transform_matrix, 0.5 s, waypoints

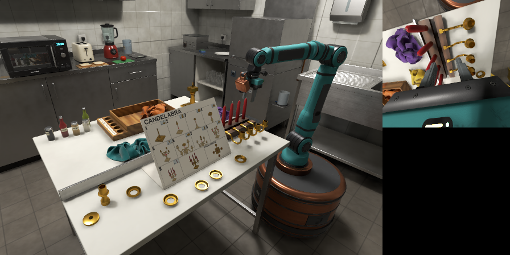R 325 397 223, 5 -1 -100, -97 23 -5, 46. Base. Camera -102 1548 663, 51 -72 -47, -81 -59 2
matrix: -0.230 -0.972 0.046 0.325 -0.973 0.229 -0.014 0.397 0.003 -0.048 -0.999 0.223; gripper: 0.046
base: 0.000 0.000 0.000

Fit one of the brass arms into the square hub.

matrix: -0.221 -0.974 0.051 0.236 -0.975 0.221 -0.012 0.422 0.000 -0.053 -0.999 0.138
